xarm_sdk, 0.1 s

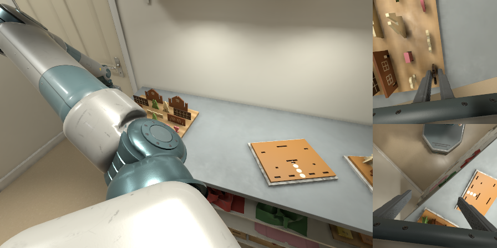R 601 -25 300, 0 0 -100, 0 100 0, 128. L -45 844 40, 0 0 -100, -74 -67 0, 18. Base. Head 69 43. Camera 82 81 604, 26 68 -68, 93 -36 0
right.set_servo_cartesian([600.6, -24.7, 300.0, -179.9, -0.1, 179.9])
right.set_gripper_position(850)
left.set_servo_cartesian([-45.4, 844.4, 40.3, 179.9, -0.1, -47.9])
left.set_gripper_position(120)
base.move(0.0, 0.0, 0.0)
head.move(69.0, 43.0)

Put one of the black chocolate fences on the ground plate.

right.set_servo_cartesian([600.6, -24.4, 300.0, -180.0, 0.0, 179.9])
left.set_servo_cartesian([-45.3, 844.4, 40.5, 180.3, 0.2, -47.8])
left.set_gripper_position(0)
base.move(0.1, 0.0, 0.0)
